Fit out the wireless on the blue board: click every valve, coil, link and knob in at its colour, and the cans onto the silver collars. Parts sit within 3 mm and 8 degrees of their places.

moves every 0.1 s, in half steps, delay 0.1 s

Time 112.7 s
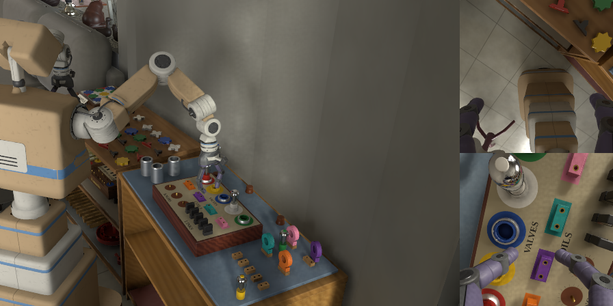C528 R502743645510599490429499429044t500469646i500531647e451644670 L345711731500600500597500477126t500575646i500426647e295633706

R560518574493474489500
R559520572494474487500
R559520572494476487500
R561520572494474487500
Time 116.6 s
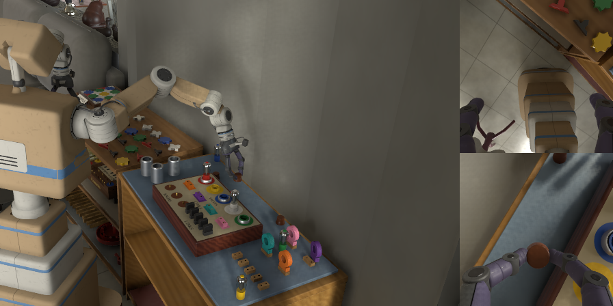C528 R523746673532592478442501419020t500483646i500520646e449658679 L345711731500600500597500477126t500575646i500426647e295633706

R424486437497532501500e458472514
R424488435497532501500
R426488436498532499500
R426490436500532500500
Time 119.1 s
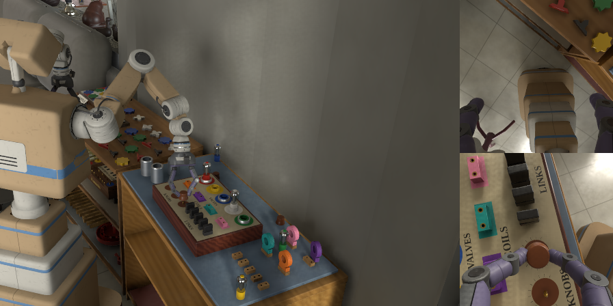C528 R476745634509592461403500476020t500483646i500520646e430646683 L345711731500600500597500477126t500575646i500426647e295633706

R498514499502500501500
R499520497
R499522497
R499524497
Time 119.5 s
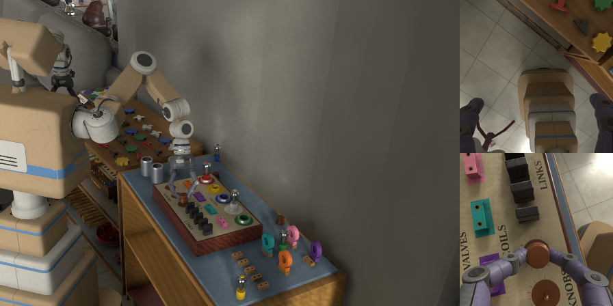C528 R476749634509592462403500476020t500483646i500520646e432649684 L345711731500600500597500477126t500575646i500426647e295633706

R499524497
R499522497
R499528497
R497528497
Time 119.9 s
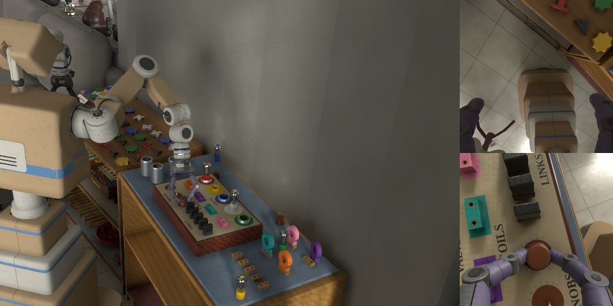C528 R476752634510592461403500476020t500483645i500520646e433651685 L345711731500600500597500477126t500575646i500426647e295633706

hold
R499522497
hold
hold
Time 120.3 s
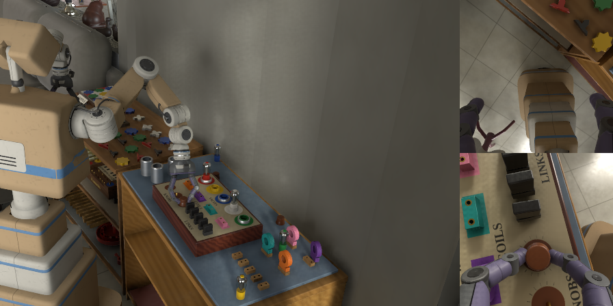C528 R476753634510592461403500476020t500483645i500520645e434653685 L345711731500600500597500477126t500575646i500426647e296633706

R499522497
R499524497
R499524497
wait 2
R499508497
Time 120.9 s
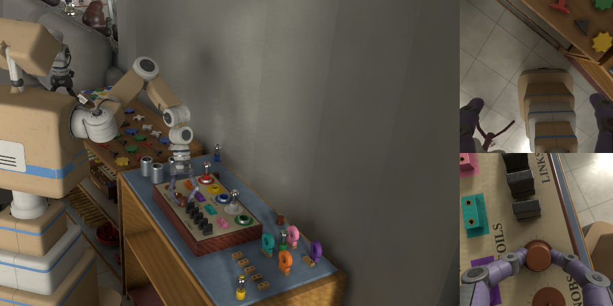C528 R476753634510592461403500476020t500483645i500520645e434653685 L344711731500600500597500477126t500575646i500426647e296633706

R498496499
R498492499
R498492499
R498492499
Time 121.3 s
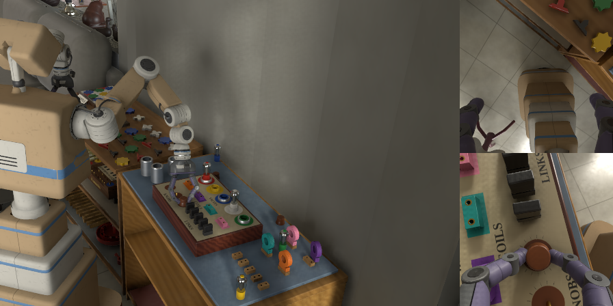C528 R476752634509592462403499476020t500483645i500520646e433652685 L345711731500600500597500477126t500575646i500426647e296633706

hold
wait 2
R498496499t500516494i500476491
Rt500500499i500499500
R498492499t500498500i500502500
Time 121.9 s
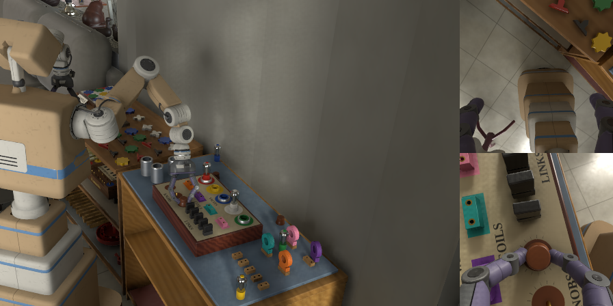C528 R476752634509592462403500476022t500482646i500521646e433652685 L345711731500600500597500477126t500575646i500426647e295633706

R498486499t500496500i500504500
R498466499502500501500t500489500i500509500e495468488
R497444501506500502500t500489500i500510500
R501422509511500504500i500505500
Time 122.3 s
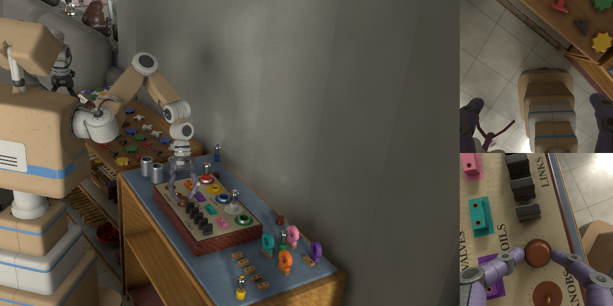C528 R476747635509592463403500476036t500474646i500527646e432648684 L345711731500600500597500477126t500575646i500426647e295633706

R508410521516500503500
R515416543516500503500
R522436562515500505500
R529462579515500505500
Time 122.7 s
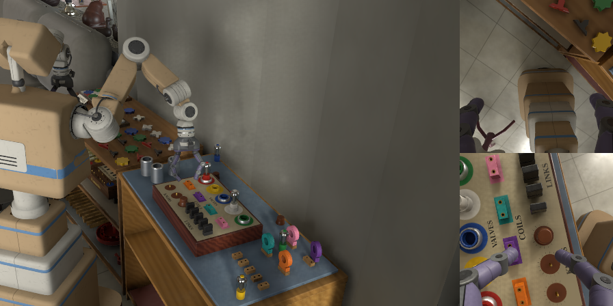C528 R479730642507596474403500476045t500469646i500531646e428633676 L345711730500600500597500477126t500575646i500426647e295633706

R532484588517500506500e526488479
R531500592518500504500e535498482
R531508592518500504500e542506486
R532510590518500504500e545512490
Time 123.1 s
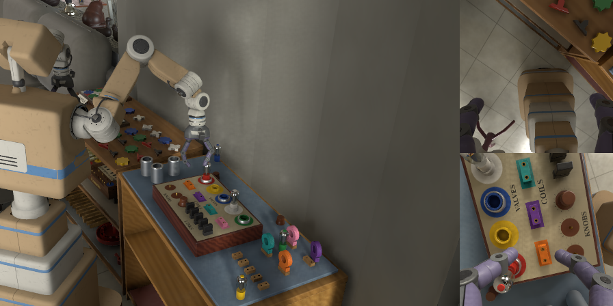C528 R486728662503599485403499476045t500469646i500531646e432630672 L345711731500600500597500477126t500575646i500426647e295633706

R532512590518500504500e550518489
R532514590518500504500
R532518590518500502500
R530526588518502502500
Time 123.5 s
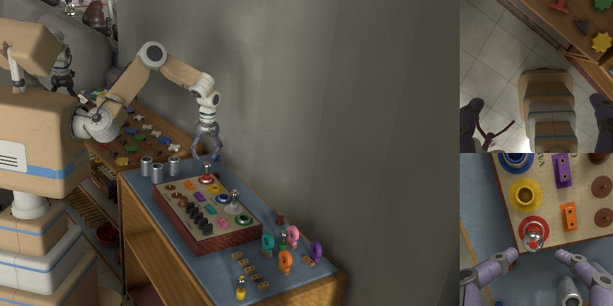C528 R494731682500600497403499476045t500469646i500531646e442633669 L345711731500600500597500477126t500575646i500426647e295633706

R529534585518502504500
R528546576518500502500e556568503
R526560569520500502500e549586510
R518576554520500502500e544600512
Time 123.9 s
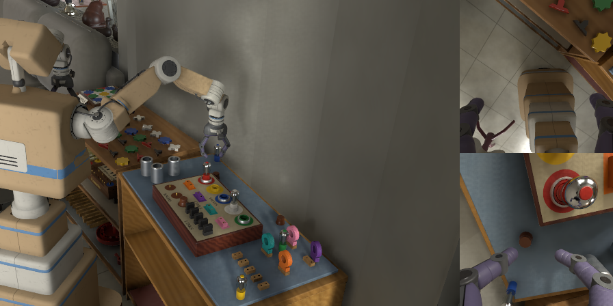C528 R501740700497600509403500476045t500469646i500531646e453644668 L345711731500600500597500477126t500575646i500426647e295633706

R513586538518500504500e537602508
R506574519516500503500e530584499
R501560504512500502500e519564500
R498534499508500501500e511538497
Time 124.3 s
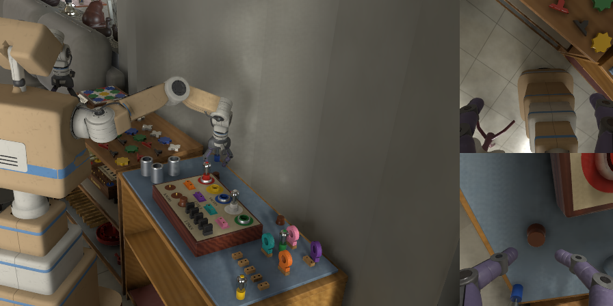C528 R504758708495598520403500476045t500469646i500531646e462665670 L345711731500600500597500477126t500575646i500426647e295633706

Re506520500
R497498497
hold
hold
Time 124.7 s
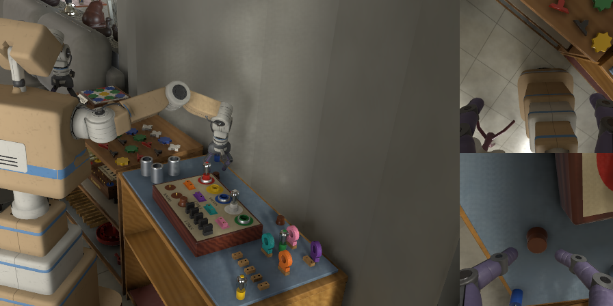C528 R504760709495597522403500476045t500469646i500531646e462667670 L345711731500600500597500477126t500575646i500426647e295633706

hold
R495496496
hold
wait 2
R496512499t500504500i500495500
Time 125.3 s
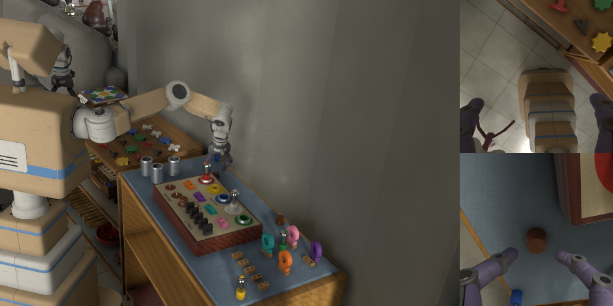C528 R504760708495597522403500476045t500469646i500531646e462667670 L345711731500600500597500477126t500575646i500426647e295633706

R496526499
R497526497t500504500i500495500e504540499
R497518497t500504500i500495500
R494508498t500504500i500495500
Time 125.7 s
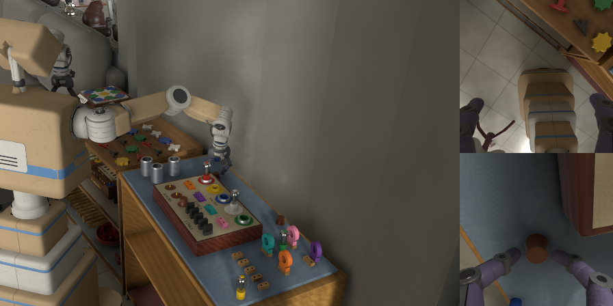C528 R504765708495597522403500476035t500473646i500526646e462671670 L345711731500600500597500477126t500575646i500426647e295633706

Rt500504500i500495500
Rt500504500i500495500
Rt500504500i500496500
Rt500504500i500495500
Rt500505498i500492497
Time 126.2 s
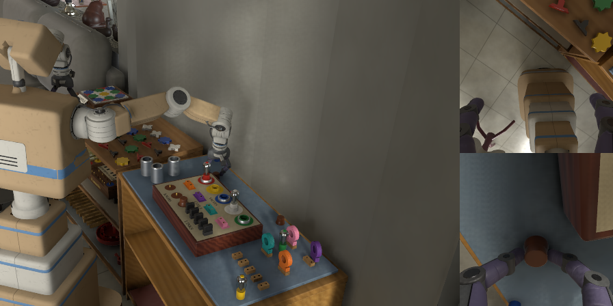C528 R503766709495597522403500476024t500479646i500520647e462673670 L345711731500600500597500477126t500575646i500426647e295633706

R497494497t500516494i500475489
R497478497500498500500t500526487i500462478
R495456496500494500500t500528485i500459475e500488500
R489432490500484500500t500529485
R480418479500476500500i500459475
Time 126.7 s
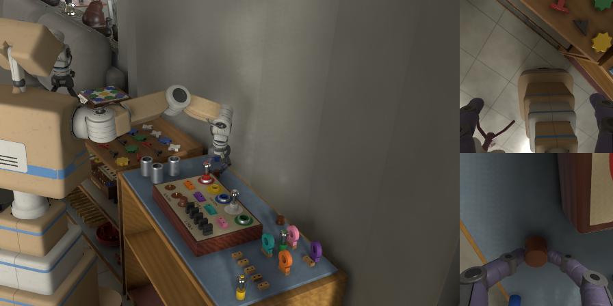C528 R504761708494597522403500474020t500481645i500518646e462671671 L345711731500600500597500477126t500575646i500426647e295633706

R463418459500470500500t500528486
R445430442498468499500e457424515
R435454428498468499500e455426510
R425476419499466502500e457446509
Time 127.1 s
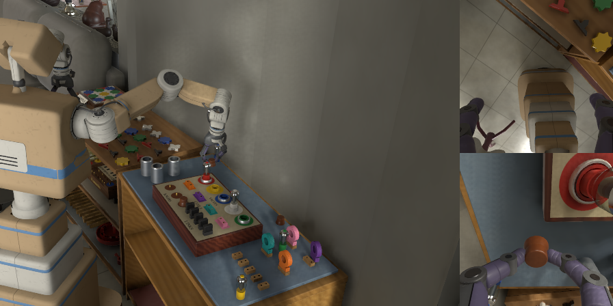C528 R497745701491597521411501455020t500481645i500518646e454656674 L345711731500600500597500477126t500575646i500426647e295633706

R425492414499466502500e464462507
R425500414497466501500e467476510
R424500416497466501500e470480507
R426500417497468501500e476480503
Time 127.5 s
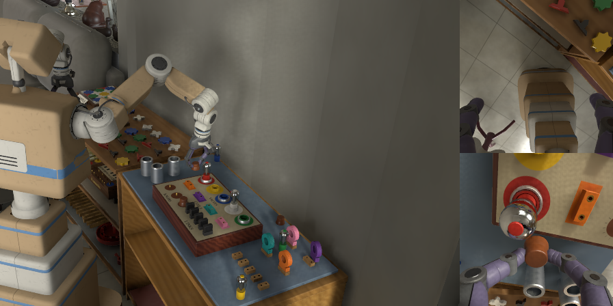C528 R481743683486597518424502435020t500481645i500518646e445646676 L345711731500600500597500477126t500575646i500426647e295633706

R427502420497470501500e482488503
R432504425497470501500
R448506439497476501500
R462506456497482501500
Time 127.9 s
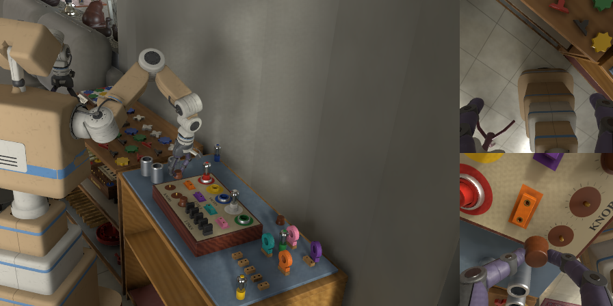C528 R464744665482597514443502418020t500481645i500518646e440643677 L345711731500600500597500477126t500575646i500426647e295633706

R476504475
R490500491
hold
hold
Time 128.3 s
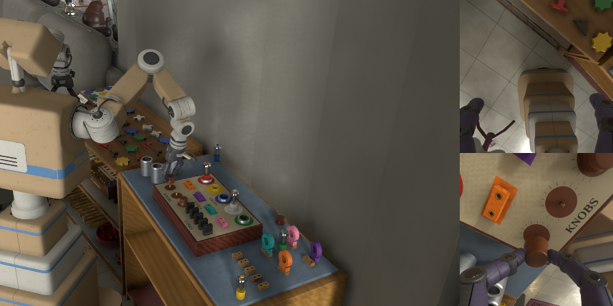C528 R461745661481597512448501415020t500481645i500518646e440644678 L345711731500600500597500477126t500575646i500426647e295633706

R499506497497500501500
R498514499
R498520499
R499522497
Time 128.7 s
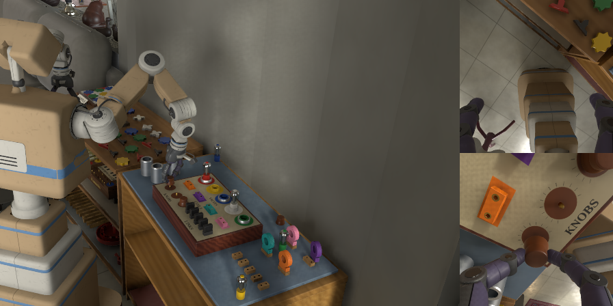C528 R461747661480597511448499415020t500481645i500518646e441646679 L345711731500600500597500477126t500575646i500426647e295633706

R499524497
R496524499
R496522499
R496528499
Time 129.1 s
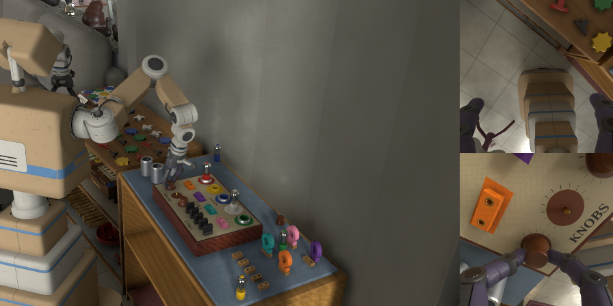C528 R461751661480597511448499415020t500481644i500518645e443649679 L345711731500600500597500477126t500575646i500426647e295633706

R497526497500500500500
hold
hold
hold
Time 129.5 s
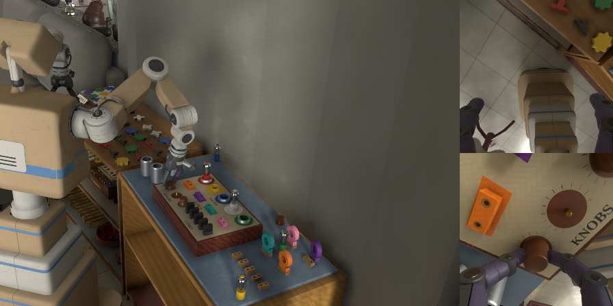C528 R461753661481597512448500415020t500481644i500517644e444651679 L345711731500600500597500477126t500575646i500426647e296633706

R499506497
R499498497
R499494497
R499494497
R499494497
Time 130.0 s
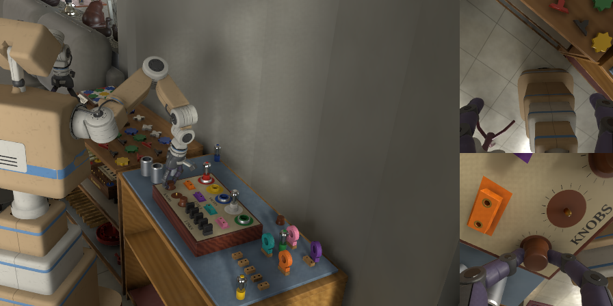C528 R461753661480597511448499415020t500480645i500517645e443650679 L345711731500600500597500477126t500575646i500426647e296633706

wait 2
R499498497t500523490i500468484
Rt500508497i500488496
R499494497t500499500i500501500
R498488499t500497500i500503500
R499470502499494496500t500496500i500504500
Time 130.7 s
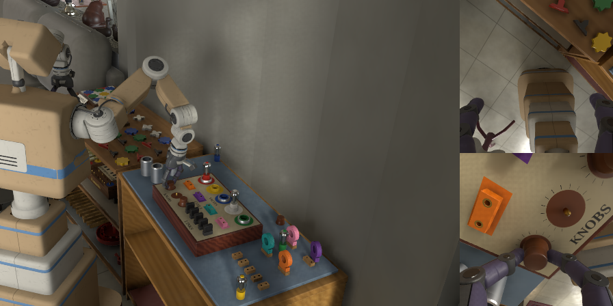C528 R461752661481597511448500415026t500478645i500520646e443649679 L345711731500600500597500477126t500575646i500426647e295633706

R503450511496488492500t500486500i500514500
R512446535494480487500t500489501i500516501
R524454561491474482500i500511501
R532472576492474480500i500504500
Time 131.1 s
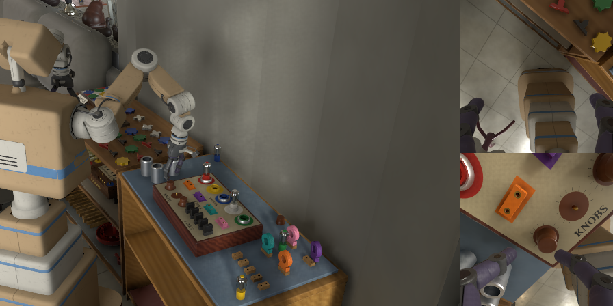C528 R463743666487599506458500409049t500467646i500533646e434644681 L345711731500600500597500477126t500575646i500426647e295633706

R535486581494474481500e455508517
R534496583496472480500e465516516
R535502581497472478500e472524516
R536504583497472478500
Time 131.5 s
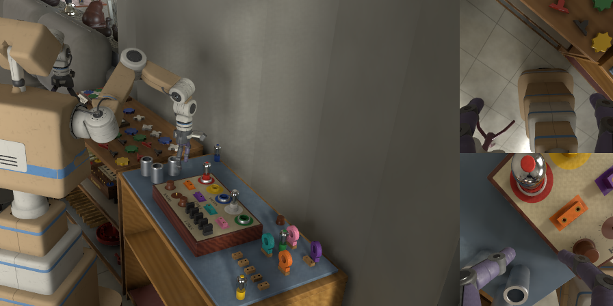C528 R472741684501600499477499403052t500466646i500534646e423645685 L345711731500600500597500477126t500575646i500426647e295633706

R535502585499472479500
R536502583501472477500
R535504581503472478500
R535504579503474478500
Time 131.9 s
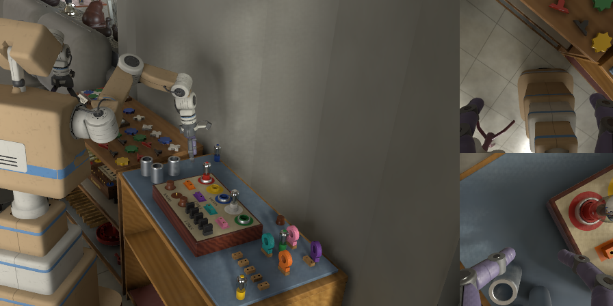C528 R481742703517598499498499400052t500466646i500534646e419652688 L345711731500600500597500477126t500575646i500426647e295633706

R537502579503474478500
R537502579505472478500
R537504579507472479500
R537506579507472477500
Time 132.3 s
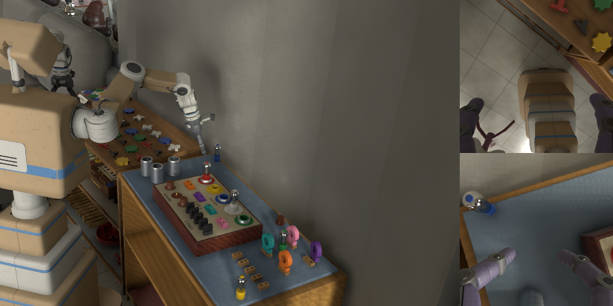C528 R490743721532595505519499402052t500466646i500534646e420659690 L345711731500600500597500477126t500575646i500426647e295633706

R539506580507472477500
R538504576509472480500
R537506573511472480500
R531508559510478482500
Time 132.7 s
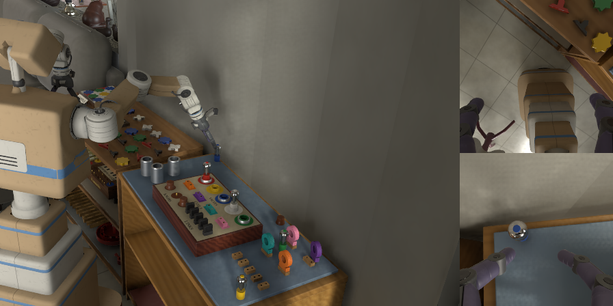C528 R499745741544588519541500409052t500466646i500534646e427669691 L345711731500600500597500477126t500575646i500426647e295633706

R524506543509484486500
R513502519504490493500
R505498504
hold
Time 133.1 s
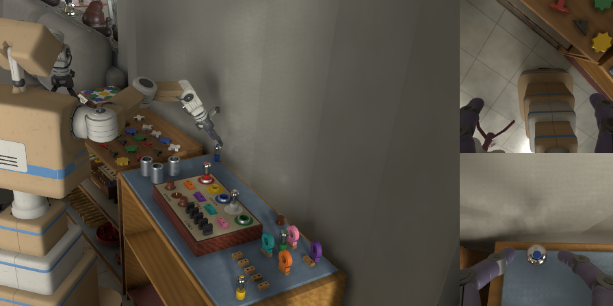C528 R503746748548584526548500412052t500466646i500534646e431673690 L345711731500600500597500477126t500575646i500426647e295633706

hold
hold
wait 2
R499496496
hold
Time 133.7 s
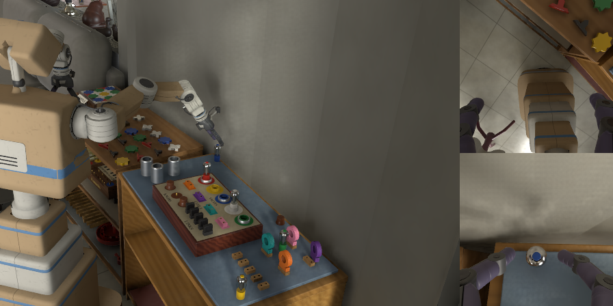C528 R503746748548584526548500412052t500466646i500534646e431673690 L345711731500600500597500477126t500575646i500426647e295633706

R497496495
hold
hold
R495518496t500505500i500496500
R495538496
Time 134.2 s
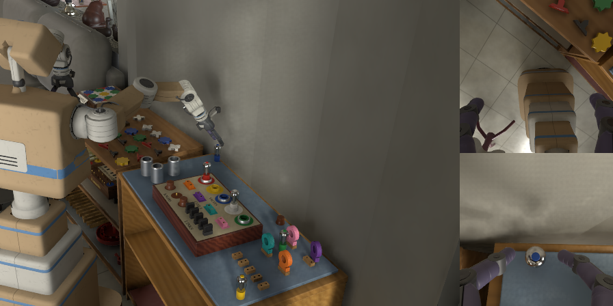C528 R503746748548584526548500412052t500466646i500534646e431673690 L345711731500600500597500477126t500575646i500426647e295633706

R497542495t500505500i500496500
R497530497t500505500i500496500
R497518497t500505500i500496500
R497508497t500505500i500496500
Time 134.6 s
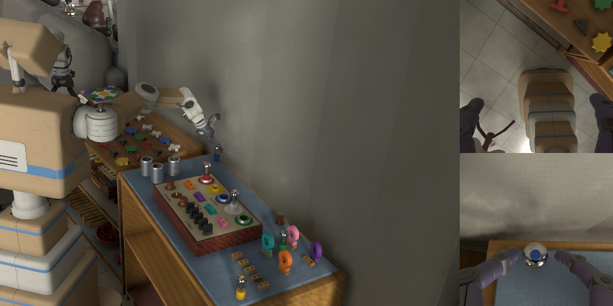C528 R503755747548584526548500412041t500472646i500530646e432679689 L345711731500600500597500477126t500575646i500426647e295633706

R497500497t500505500i500496500
Rt500505500i500496500
Rt500505500i500496500
Rt500505500i500496500
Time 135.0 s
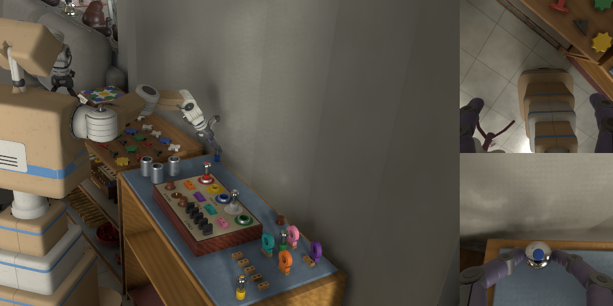C528 R503757748548584526548500412031t500478646i500525646e433680689 L345711731500600500597500477126t500575646i500426647e295633706

Rt500506498i500491498
Rt500517493i500474490
Rt500527486i500460479
Rt500528484i500457476
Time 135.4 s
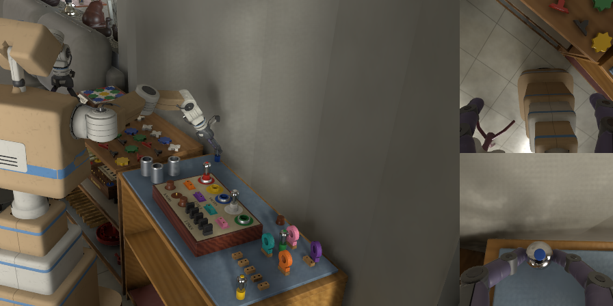C528 R503757748548584526548500412026t500481646i500524646e433680689 L345711731500600500597500477126t500575646i500426647e295633706

Rt500529484i500457476
R495494496t500528485
Rt500528486
hold
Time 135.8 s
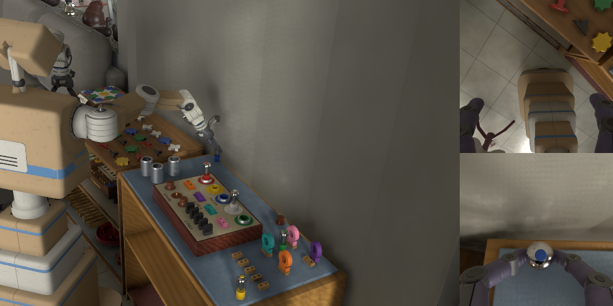C528 R503757747548584526548500412024t500483645i500524646e433680689 L345711731500600500597500477126t500575646i500426647e295633706

hold
R497476495500502500500
R497458489500506500500
R497448463500516500500
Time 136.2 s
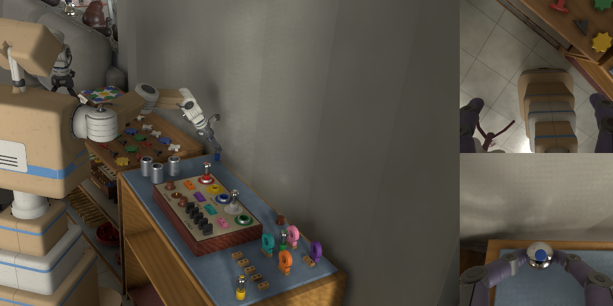C528 R503754747548584526547500412024t500483645i500524646e432679690 L345711731500600500597500477126t500575646i500426647e295633706

R501448433500524500500e459452510
R503456413500528500500
R507468401498528499500
R508476397498530499500
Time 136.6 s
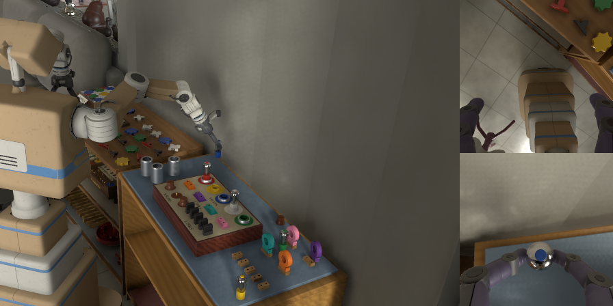C528 R504744732552584517531501405024t500483645i500524646e423669692 L345711731500600500597500477126t500575646i500426647e295633706

R508480397498530499500
R508480397497530501500
R508480397497530501500
R508482399499530502500e501478496
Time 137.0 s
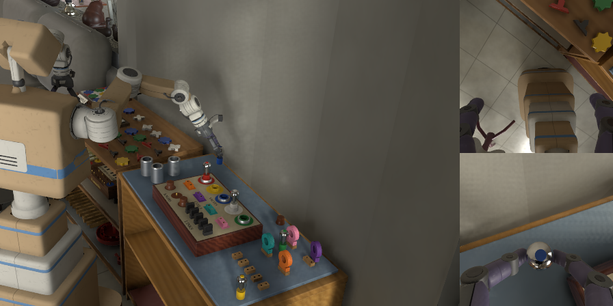C528 R506740708554584504507500400024t500483645i500524646e417664692 L345711731500600500597500477126t500575646i500426647e295633706

R508480399498530499500
R508480399498530499500
R508480399497530501500
R508480397499530502500
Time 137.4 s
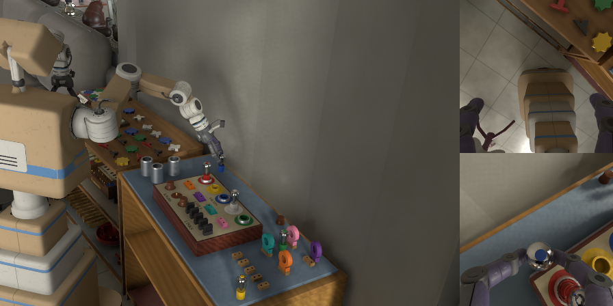C528 R508737688553584493488500401024t500483645i500524646e417661691 L345711731500600500597500477126t500575646i500426647e295633706

R510480398500528500500
R508482397498530499500
R507484401498530499500e533486490
R509488402500528500500
